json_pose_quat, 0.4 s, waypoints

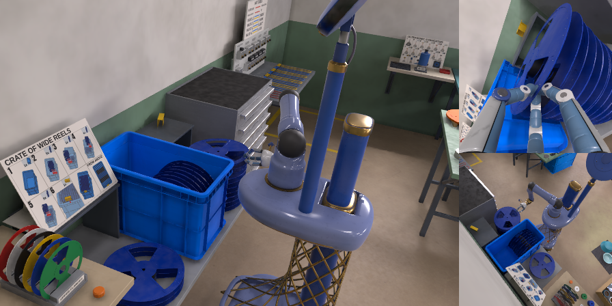R 339 -362 286, 98 1 -22, -22 1 -98, 0, tips 0 -8 145, 4 3 146, -5 3 145. Base. Camera -183 1425 1293, 29 -83 -47, -92 -37 10
{"arm": {"position": [0.339, -0.362, 0.286], "rotation": [0.447, -0.553, 0.551, -0.438], "gripper": 0.000, "thumb": [0.000, -0.008, 0.145], "index": [0.004, 0.003, 0.146], "middle": [-0.005, 0.003, 0.145]}, "base": [0.000, 0.000, 0.000]}

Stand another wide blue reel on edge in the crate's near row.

{"arm": {"position": [0.356, -0.397, 0.446], "rotation": [0.402, -0.690, 0.521, -0.301], "gripper": 0.051, "thumb": [0.000, 0.025, 0.118], "index": [-0.033, -0.019, 0.100], "middle": [0.033, -0.019, 0.101]}}
